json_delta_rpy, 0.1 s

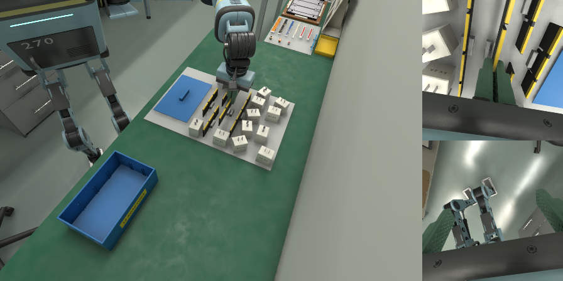R 279 -298 258, 0 1 -100, -26 -97 -1, 110. L 554 459 77, 0 0 -100, -80 -60 0, 3. Base. Camera 1047 73 682, -49 32 -81, 48 88 5

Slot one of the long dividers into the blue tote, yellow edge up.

{"left": {"position": {"x": -0.1, "y": 0.4, "z": 16.4}, "grip": 0.00}}
